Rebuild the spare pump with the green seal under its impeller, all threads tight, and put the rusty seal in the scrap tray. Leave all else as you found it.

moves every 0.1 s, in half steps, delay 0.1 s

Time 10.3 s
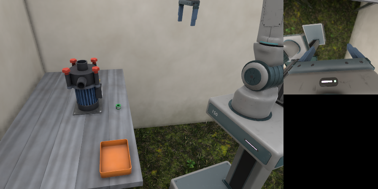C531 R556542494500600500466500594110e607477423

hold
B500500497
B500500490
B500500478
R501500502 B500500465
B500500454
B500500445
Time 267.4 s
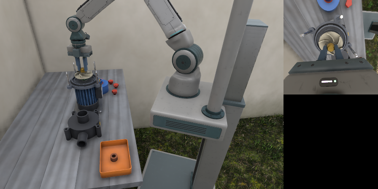C531 R424601476500600500593500464025e498496472

R500504502502630498500
R503504503502630498500
R502504502502610498500
R502504502500564498500
hold
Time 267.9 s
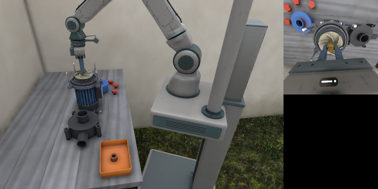C531 R423601476500600500516500401025e497495464

R502504502500504498500
hold
hold
R500500500500500500500
hold
hold
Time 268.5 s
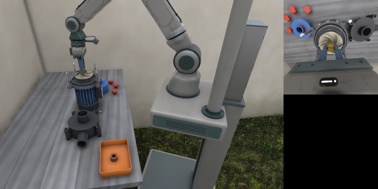C531 R423601476500600500510500401025e497495464

hold
R500500500500498500511
hold
hold
R502502500500468498500
R502504502500418498500
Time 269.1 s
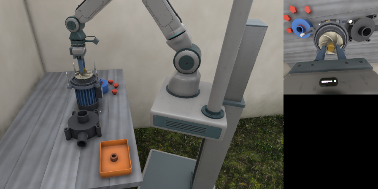C531 R423601476500600500512500401036e497495464

R502504502500382500500
R502500502500372500500
R502498500500372500500e509504539
R500500500500370500500
R498500500498370500500
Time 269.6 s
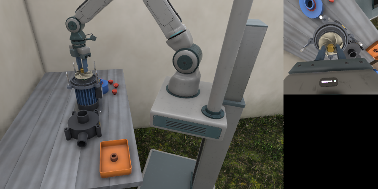C531 R424601476500600501591500458036e498496473

R500500500498370500500
R500500498498372500500e507512541
R500500500500372500500
R500500500500370500500
R500500500500370500500e508516543
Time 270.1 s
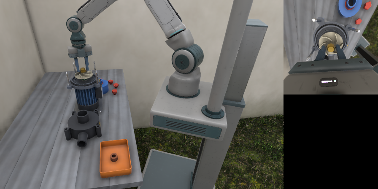C531 R424601477500600500577500564036e500499482

R500498500498370500500
R500500502498372500500
R500500500500372502500
R500500498500370502500e504526544
R500498498500370500500
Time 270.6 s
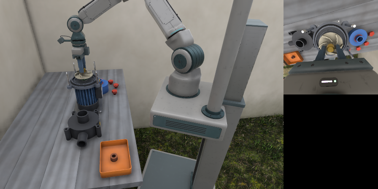C531 R424601476500600500476500597036e501504493

R500500502500370500500
R500500500500370502500e502532543
R500500500500372502500
R500500500500372500500
R500500500500372500500e499538539
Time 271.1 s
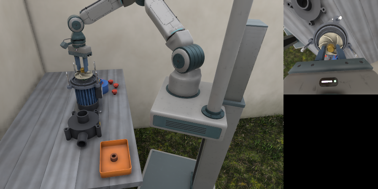C531 R424601477500600500402500520036e502512503

R500500500500370500500
R500500502500370502500
R500500500500370502500e499542533
R500500498500372502500
R500500500500372500500
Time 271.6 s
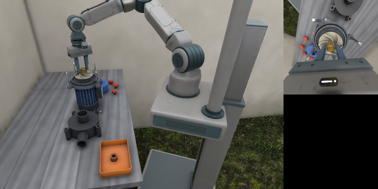C531 R424601476500600500440500420036e502523512

R500498500500372500500e496540526
R500500498500400500500
R498500500500450500479
R500500500
R502500500500500500500
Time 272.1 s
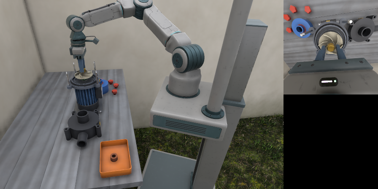C531 R423601476501600500514500401036e501528516

hold
hold
hold
hold
R500500500500532500500
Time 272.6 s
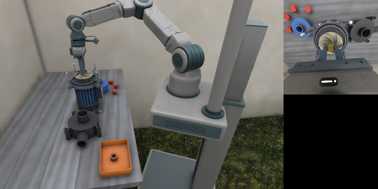C531 R424601476500600500514500401025e501528516

R500500500500580500500e501478487
R500500500500616500500
R500500500500626500500
R500500498500628500500e502462471
R500500498500630498500
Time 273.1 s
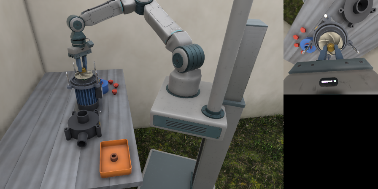C531 R424601477500600500431500428025e502520511

R500502498500630498500
R500502498500630500500e500462465
R500502498500628500500
R500502498500628498500
R500502498500630498500
